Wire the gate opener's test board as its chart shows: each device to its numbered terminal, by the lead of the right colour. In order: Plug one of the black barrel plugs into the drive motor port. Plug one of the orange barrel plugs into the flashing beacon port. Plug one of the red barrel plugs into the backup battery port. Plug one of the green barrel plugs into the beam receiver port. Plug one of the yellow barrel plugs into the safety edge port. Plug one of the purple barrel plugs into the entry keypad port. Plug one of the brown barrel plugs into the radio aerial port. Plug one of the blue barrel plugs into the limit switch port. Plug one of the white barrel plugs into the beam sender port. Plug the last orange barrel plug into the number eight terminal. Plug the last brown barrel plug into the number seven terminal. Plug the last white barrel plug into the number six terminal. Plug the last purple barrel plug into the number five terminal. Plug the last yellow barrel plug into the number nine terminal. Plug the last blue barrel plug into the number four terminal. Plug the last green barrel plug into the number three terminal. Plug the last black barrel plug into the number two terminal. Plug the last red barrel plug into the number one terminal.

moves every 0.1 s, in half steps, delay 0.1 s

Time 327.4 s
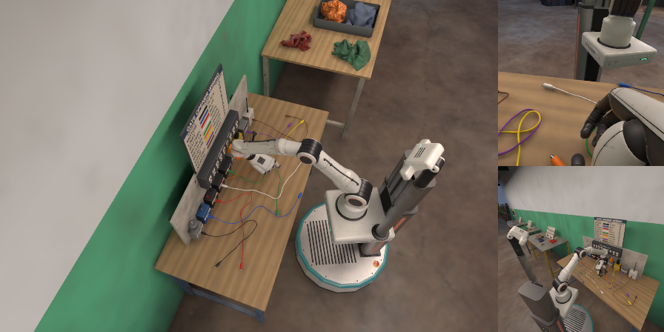C560 R507946510515589543583513445015t524541655i525592656m509562605r486557594l469555584e553843461

R496512538502484500500
R495520544502482502500
R496524540502484502500
R499526524502488500500
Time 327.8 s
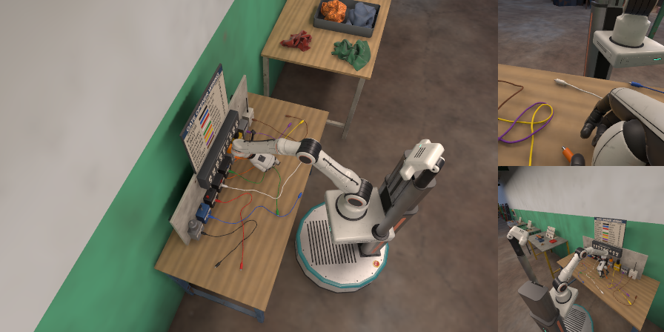C560 R506949517510588545587514453015t524541655i525592656m509562605r486557594l469555584e552844462

R501526506
R500524498
R502520498
R502508498
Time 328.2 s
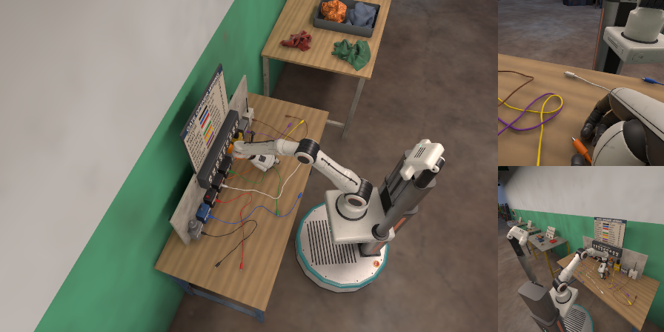C560 R505955520508588547590514458015t524541655i525592656m509562605r486557594l469555584e551847463

hold
hold
Rt500505500i500497501
hold
Ri500497501
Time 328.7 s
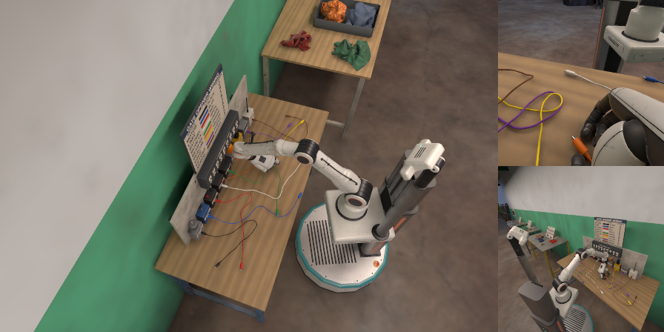C560 R505956520508588546590514458014t524542655i525591655m509562605r486557594l469555584e551847463

Rt500503500i500496501
hold
Rt500503500i500496501
Rt500503500i500496501
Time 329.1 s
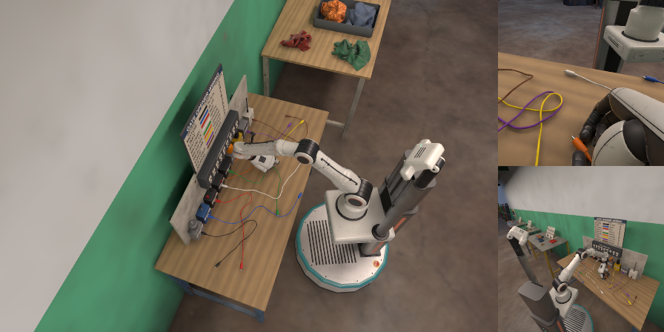C560 R505956520508588546590514458006t524546655i525586656m509562605r486557594l469555584e551847463

Rt500503500i500496501
Rt500499500i500496501
Rt500501499i500499500
R502502500t501505498i501496498m500500498r500500497l501501498
